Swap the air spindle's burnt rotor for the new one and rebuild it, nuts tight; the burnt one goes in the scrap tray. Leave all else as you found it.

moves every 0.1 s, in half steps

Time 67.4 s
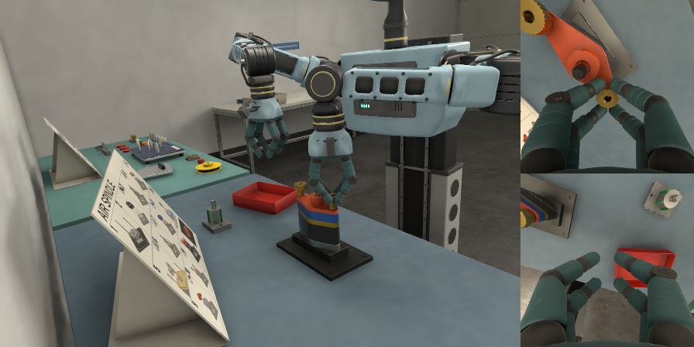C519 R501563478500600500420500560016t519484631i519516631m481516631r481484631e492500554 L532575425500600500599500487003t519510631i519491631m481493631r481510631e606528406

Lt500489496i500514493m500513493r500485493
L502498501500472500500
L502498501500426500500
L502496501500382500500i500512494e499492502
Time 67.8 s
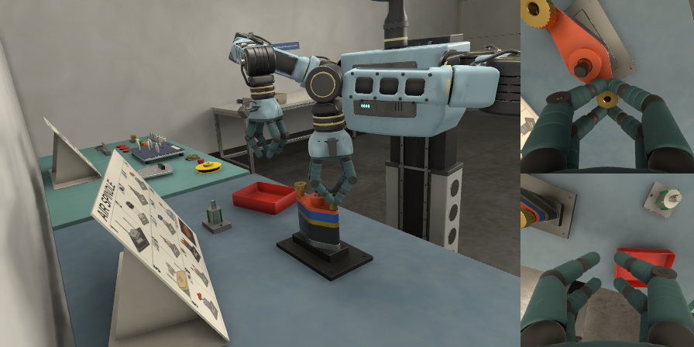C519 R501563478500600500420500560016t519484631i519516631m481516631r481484631e492500554 L532575425500600500600500502000t519506630i519493630m481494630r481507630e606528406

L502496501499358502500t499491496i500513494m500513494r500487494
L502496501499348502500t499490495i500515492m500515492r500485492
L502496501500346500500t499489494i500517491m500516491r500483491
L502498501500346500500m500517491
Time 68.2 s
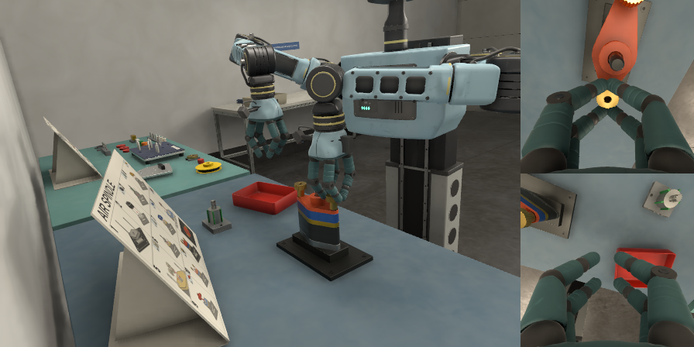C519 R501563478500600500420500560016t519484631i519516631m481516631r481484631e492501554 L532575425500600500565500576000t519506630i519494630m481494630r481507630e606527406

L502496501500346500500
L502496501499344502500
L502496501499344502500
L500496503500344500500
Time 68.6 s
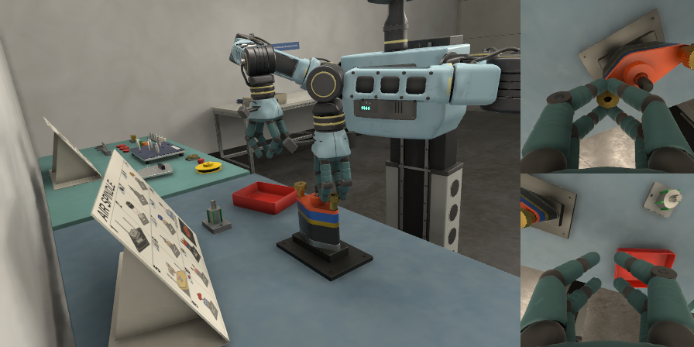C519 R501563478500600500420500560016t519484631i519516631m481516631r481484631e492501554 L532575425500600500481500598000t519505630i519494630m481494630r481506630e606527406

L500496503500346500500
L500496503500346500500e493492502
L500496503498346499500
L502496501498344499500
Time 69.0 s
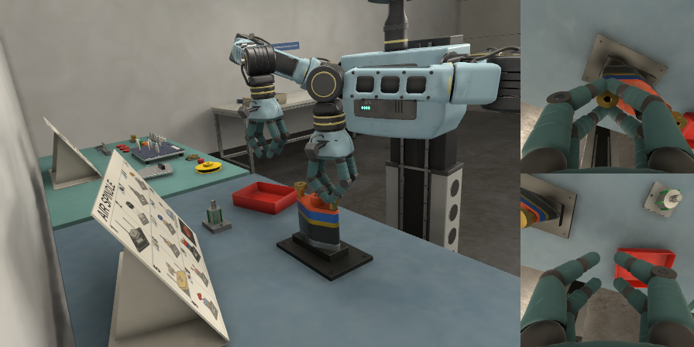C519 R501563478500600500420500560016t519484631i519516631m481516631r481484631e492501554 L532575425500600500411500546000t519505630i519494630m481494630r481506630e606526406

L502496501500344500500
L502496501499344502500
L502496501500346500500
L502496501500346500500
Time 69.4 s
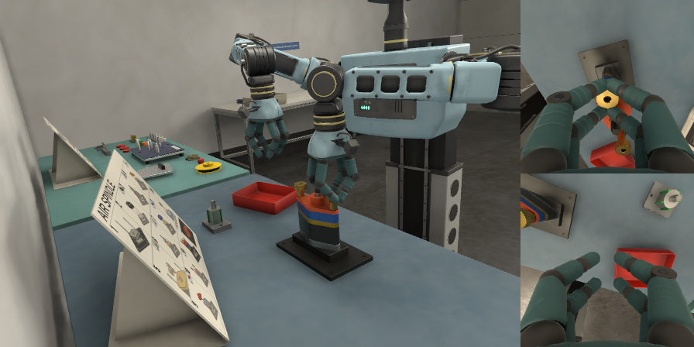C519 R501563478500600500420500560016t519484631i519516631m481516631r481484631e492501554 L532575425500600500405500470000t519505630i519494630m481494630r481506630e606526406

L502496501500346500500e496488502
L502496501498344499500
L502496501498344499500
L502496501500344500500
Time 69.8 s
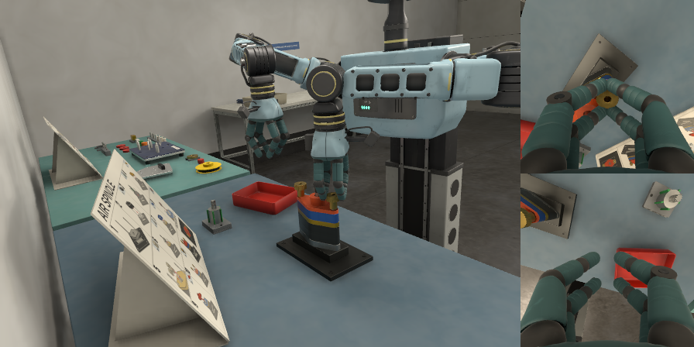C519 R501563478500600500420500560016t519484631i519516631m481516631r481484631e492501554 L532575425500600500475500403000t519505630i519494630m481494630r481506630e606525406

L502496501500346500500
L502496501500346500500
L502496501500346500500
L502496501500372500500t500491496i500515492m500515492r500486492
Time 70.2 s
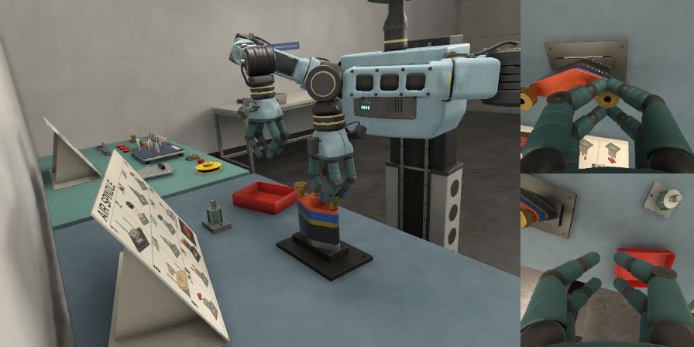C519 R501563478500600500420500560016t519484631i519516631m481516631r481484631e492501554 L532575425500600500559500420000t519505630i519494630m481494630r481506630e606524406

Lt500498499i500506497m500506497r500495497
L502496501500494500500t499506501i500495500m500495500r500505500
L502498501500566500500t499509501i500492501m500491501r500508501
L502498501500616500500t499509501i500491501m500491501r500508501
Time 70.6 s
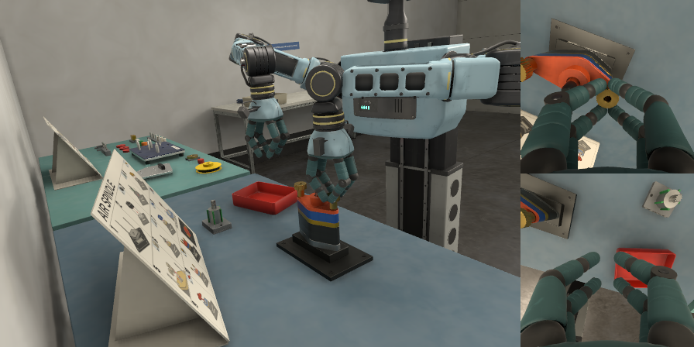C519 R501563478500600500420500560016t519484631i519516631m481516631r481484631e492501554 L532575425500600500578500437001t519508630i519491630m481492630r481509630e606524406

L502498501500642500500t499507501i500493501m500492501r500507501
L502500501500650500500t500502500i500497500m500497500r500503500
L503500502500654500500i500499500r500501500e500500500
L503500502500654500500t500499500i500501500m500501500r500499500
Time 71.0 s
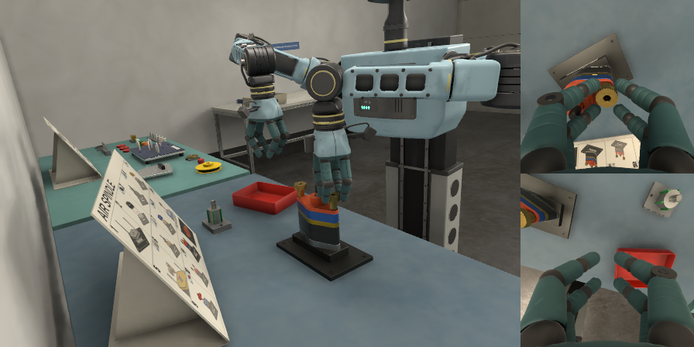C519 R501563478500600500420500560016t519484631i519516631m481516631r481484631e492501554 L532575425500600500498500400016t518516631i519484631m481484631r481516631e606525406

L503498502500654500500t500499500
L502500501500654500500
L502500501500654500500
L502500501500654500500
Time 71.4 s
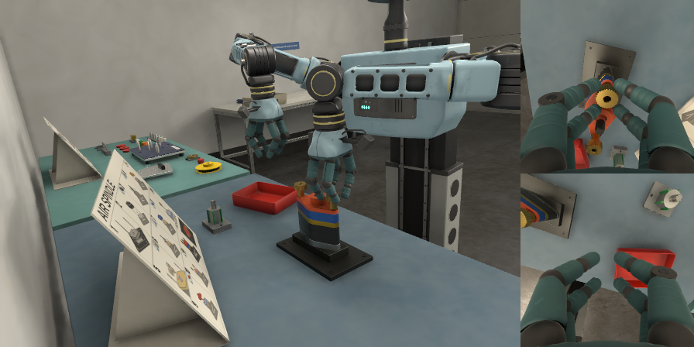C519 R501563478500600500420500560016t519484631i519516631m481516631r481484631e492501554 L532575425500600500421500439014t518515631i519485631m481485631r481515631e606526406

L502498501500654500500
L502498501500654500500
L502498501500654500500
L502498501500654500500e503498500
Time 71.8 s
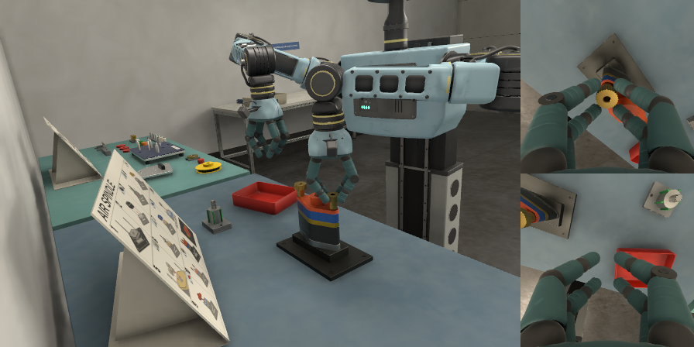C519 R501563478500600500420500560016t519484631i519516631m481516631r481484631e492501554 L532575425500600500403500523014t518515631i519485631m481485631r481515631e606527406

L502498501502654501500
L502498501502654501500
L502500501500654500500
L503500502500654500500
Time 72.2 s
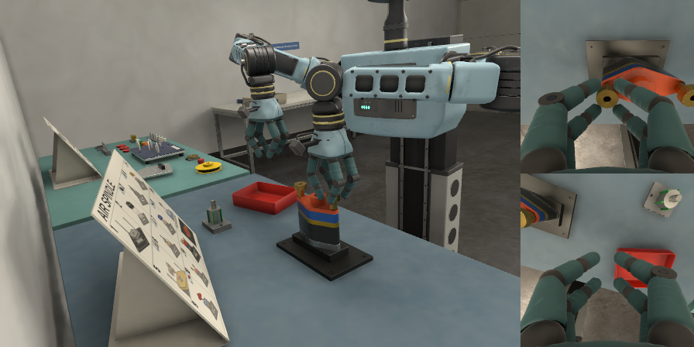C519 R501563478500600500420500560016t519484631i519516631m481516631r481484631e492501554 L532575425500600500447500585014t518515631i519485631m481485631r481515631e606527406

L503500502500656500500
L502498501502656501500
L502498501502654501500
L502498501500654500500
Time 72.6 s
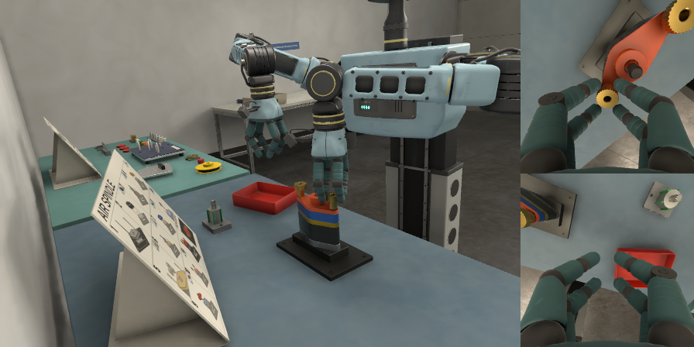C519 R501563478500600500420500560016t519484631i519516631m481516631r481484631e492501554 L532575425500600500534500594014t518515631i519485631m481485631r481515631e606527406

L502500501500654500500e496494502
L502500501500654500500t500495500i500505500m500505500r500495500
L502498501500654500500
L502498501500628500500t500495500i500505500m500505500r500495500
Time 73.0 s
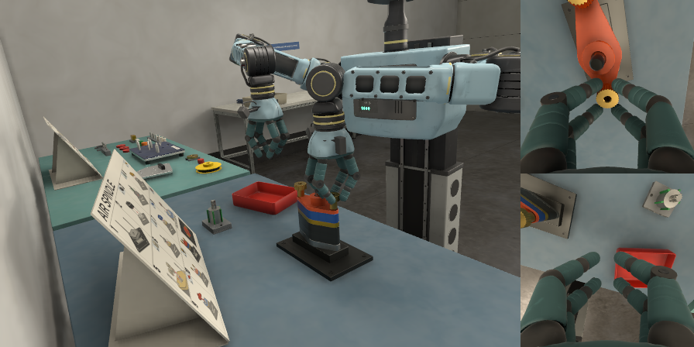C519 R501563478500600500420500560016t519484631i519516631m481516631r481484631e492501554 L532575425500600500598500522008t518512631i519488631m481488631r481512631e606527406

L502498501500580500500t500495500i500505500m500505500r500495500
Lt500501500i500505500m500505500r500495500
Lt500502500i500501500m500505500r500500499
Lt500496498i500506497m500505497r500494497
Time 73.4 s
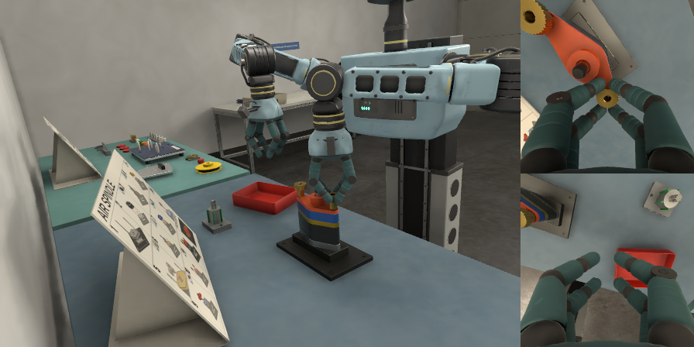C519 R501563478500600500420500560016t519484631i519516631m481516631r481484631e492501554 L532575425500600500599500487003t519510631i519491632m481492632r481509632e606527406

Lt500490497i500513494m500512494r500487494
L503500502500492500500t500489496i500515493m500513493r500485493
L503498502500450500500
L502498501500404500500m500513494r500487494
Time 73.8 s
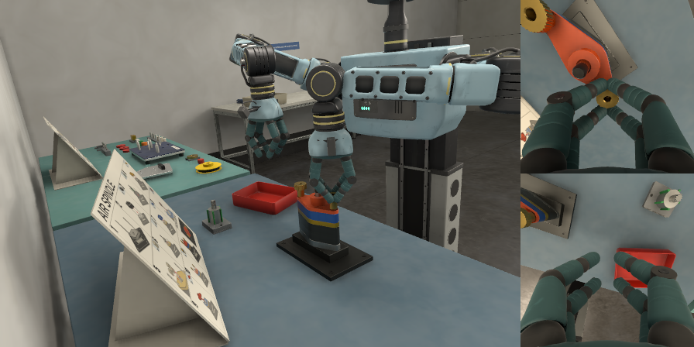C519 R501563478500600500420500560016t519484631i519516631m481516631r481484631e492501554 L532575425500600500600500490000t519506630i519493631m481494631r481507630e606527406

L502498501500368500500i500512494m500512494
L502498501500352500500t499491496i500514493m500514493r500486493
L503498502500346500500t499490495i500516492m500516492r500484492
L503498502500346500500t499489495i500517491m500518491r500483491
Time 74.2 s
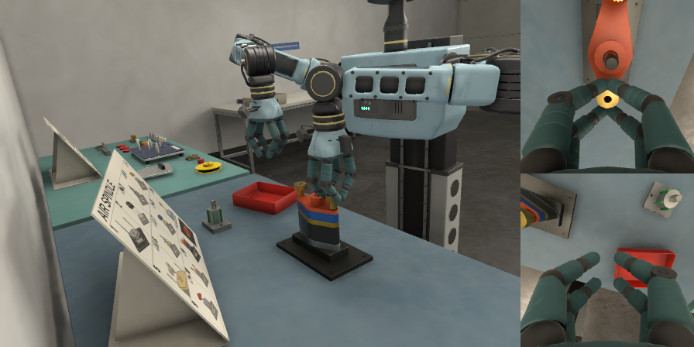C519 R501563478500600500420500560016t519484631i519516631m481516631r481484631e492501554 L532575425500600500573500568000t519506630i519494630m481494630r481506630e606527406

L502498501499346502500t499489494m500518490
L502498501497346500500e500494500
L502498501500344500500
L500498503500344500500
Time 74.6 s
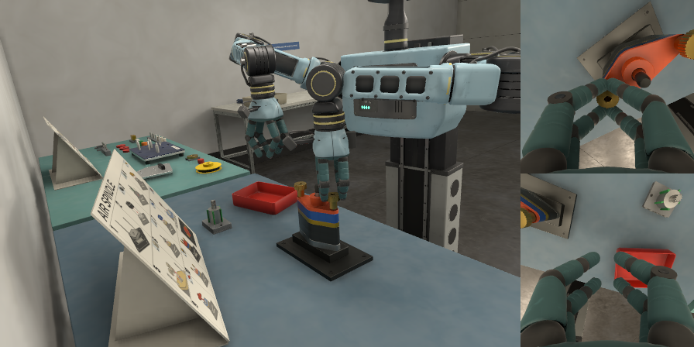C519 R501563478500600500420500560016t519484631i519516631m481516631r481484631e492500554 L532575425500600500504500600000t519506630i519494630m481494630r481506630e606527406

L502498501500344500500
L500498503500346500500
L500498503500346500500
L502498501498346499500e496492502
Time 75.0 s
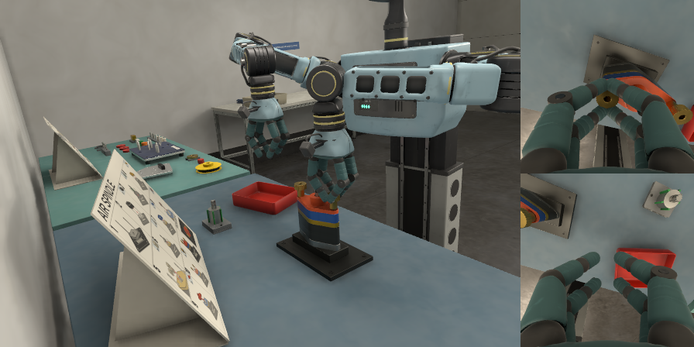C519 R501563478500600500420500560016t519484631i519516631m481516631r481484631e492500554 L532575425500600501418500557000t519505630i519494630m481494630r481506630e606527406

L502498501498344499500
L502498501498344499500
L502498501500344500500
L502498501499346502500
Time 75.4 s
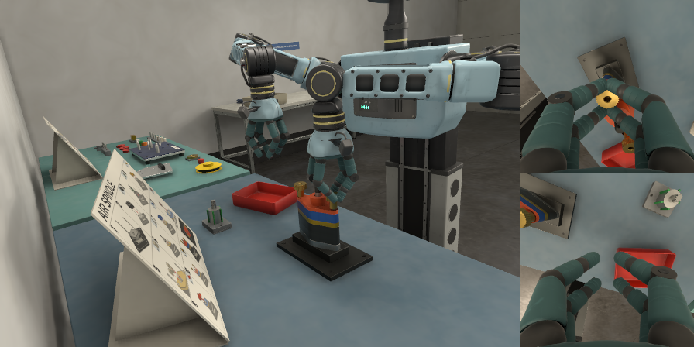C519 R501563478500600500420500560016t519484631i519516631m481516631r481484631e492501554 L532575425500600500404500471000t519505630i519494630m481494630r481506630e606526406

L502498501500346500500
L502498501500346500500
L502498501500344500500e496490502
L502498501498344499500
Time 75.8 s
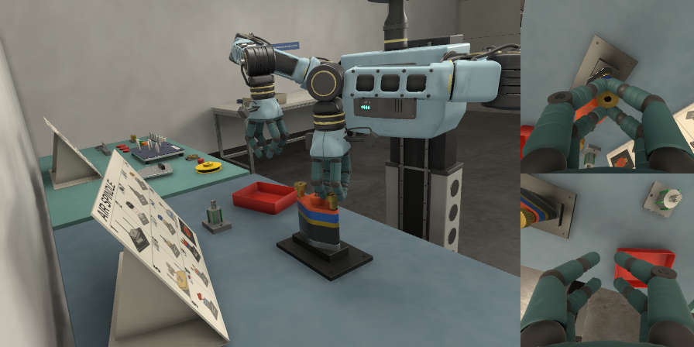C519 R501563478500600500420500560016t519484631i519516631m481516631r481484631e492501554 L532575425500600500453500412000t519505630i519494630m481494630r481506630e606525406

L502498501500344500500
L502498501500346500500
L502498501500346500500
L502500501500354500500m500517491
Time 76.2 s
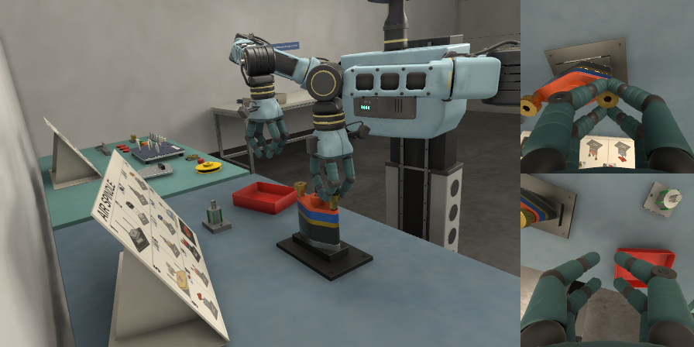C519 R501563478500600500420500560016t519484631i519516631m481516631r481484631e492501554 L532575425500600500540500408000t519505630i519494630m481494630r481506630e606524406

L502500501500396500500t499494497i500511494m500511494r500489494
L502500501500454500500t499503500i500500499m500500499r500500499
L502500501500532500500t500508501i500492501m500492501r500508501
L502500501500594500500t500509501i500491501m500491501r500509501
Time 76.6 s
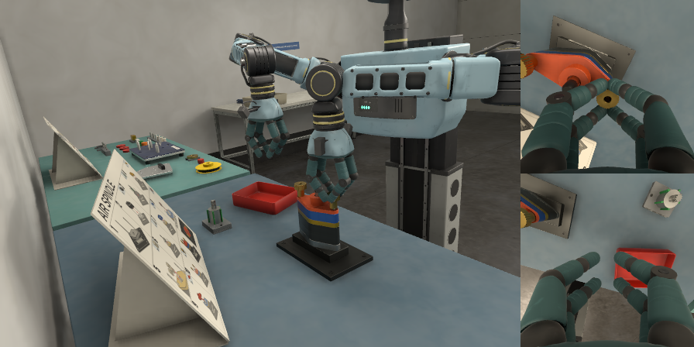C519 R501563478500600500420500560016t519484631i519516631m481516631r481484631e492501554 L532575425500600500577500437000t519509630i519492630m481492630r481508630e606524406

L502498501500632500500t500508501i500490501m500491501r500509501
L502498501500648500500r500506501
L503498502500652500500t499500500i500498500m500499500r500502500
L503500502500654500500t500499500i500501500r500499500
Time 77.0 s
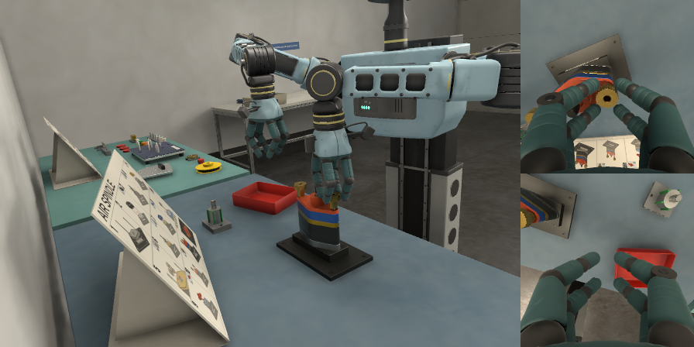C519 R501563478500600500420500560016t519484631i519516631m481516631r481484631e492501554 L532575425500600500520500402017t519516631i519484631m481484631r481516631e606525406

L502500501500654500500r500499500e500498500
L502500501500654500500
L502498501500654500500
L502498501500654500500
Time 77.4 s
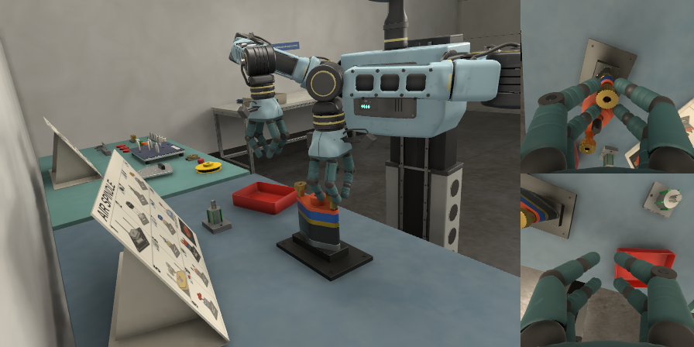C519 R501563478500600500420500560016t519484631i519516631m481516631r481484631e492500554 L532575425500600500428500431014t519515631i519485631m481485631r481515631e606525406

L502498501500654500500
L502498501500654500500
L502500501500654500500
L502500501500654500500
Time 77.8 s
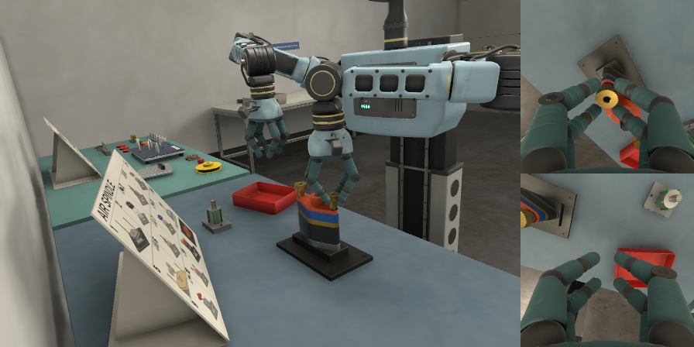C519 R501563478500600500420500560016t519484631i519516631m481516631r481484631e492500554 L532575425500600500401500513014t519515631i519485631m481485631r481515631e606526406

L503500502502654501500
L503498502502654501500
L502498501502654501500
L502498501500656500500
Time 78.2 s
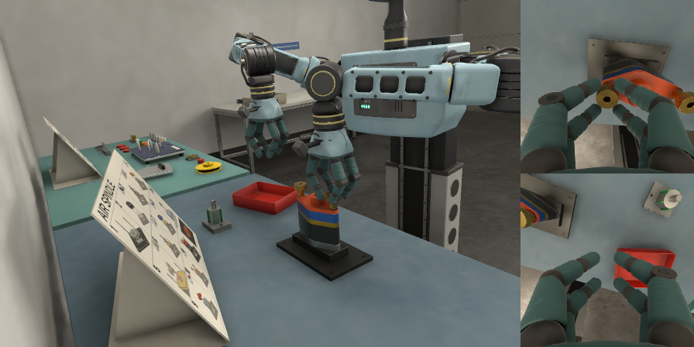C519 R501563478500600500420500560016t519484631i519516631m481516631r481484631e492500554 L532575425500600500448500585014t519515631i519485631m481485631r481515631e606527406

L502500501500656500500e496496502
L502500501500654500500
L502498501502654501500
L502498501502654501500
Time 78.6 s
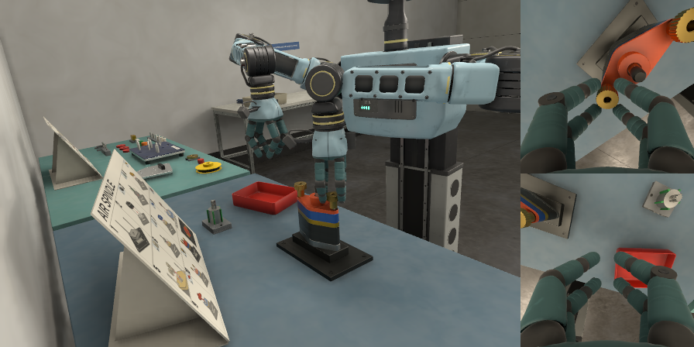C519 R501563478500600500420500560016t519484631i519516631m481516631r481484631e492501554 L532575425500600500523500597014t519515631i519485631m481485631r481515631e606527406

L502498501500654500500
L502500501500654500500t500495500i500505500m500505500r500495500
L502500501500654500500
L502500501500646500500t500495500i500505500m500505500r500495500
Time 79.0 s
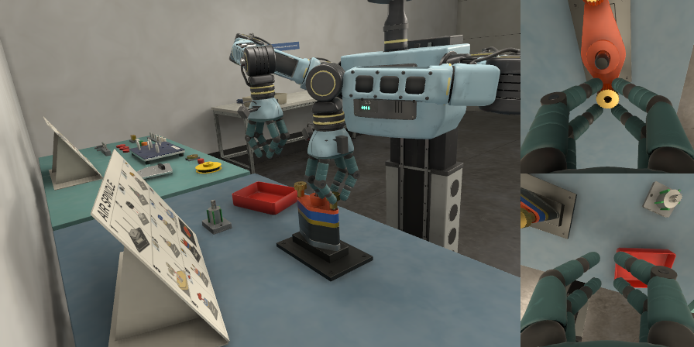C519 R501563478500600500420500560016t519484631i519516631m481516631r481484631e492501554 L532575425500600500595500532008t519512631i519488631m481488631r481512631e606528406

L502498501500604500500t500495500i500505500m500505500r500495500
L502498501500558500500t499500500i500505500m500505500r500495500
Li500500499m500501500r500494500
Lt500497499i500505498m500504498r500495498
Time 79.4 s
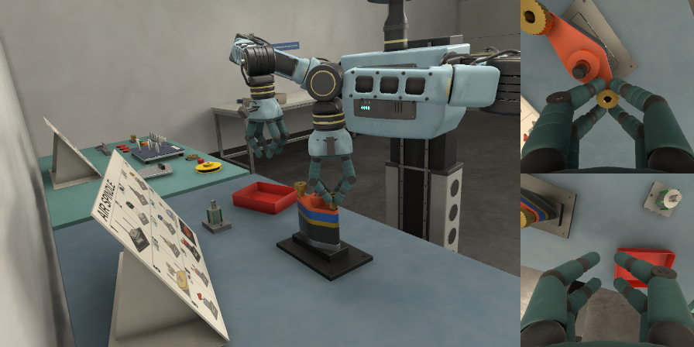C519 R501563478500600500420500560016t519484631i519516631m481516631r481484631e492501554 L532575425500600500599500487003t519510631i519491632m481491632r481509632e606528406

Lt500491496i500512494m500511494r500489494
Lt500490496i500515493m500514493r500486492
L502498501500472500500
L502498501500424500500e500494500
